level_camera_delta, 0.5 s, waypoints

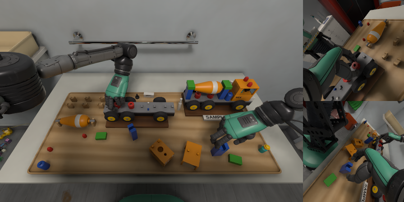R 256 444 185, 1 100 -1, -100 1 -8, 54, tips 15 12 124, 24 81 125, 6 81 126, -10 40 66, -21 39 59. L -148 455 365, -1 100 -1, 39 1 92, 30, tips 15 -24 124, 24 -69 125, 6 -69 125, -10 -42 59, -22 -40 54. Base. Head 0 43. Camera 1291, 0 77 64, 100 0 0

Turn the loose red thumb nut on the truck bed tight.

R500500500500500500501t500500500i500500500m500500500r500500500l500500500 L500499501501402501501t500500500i500500500m500500500r500502507l501502504 B500500500 E500500
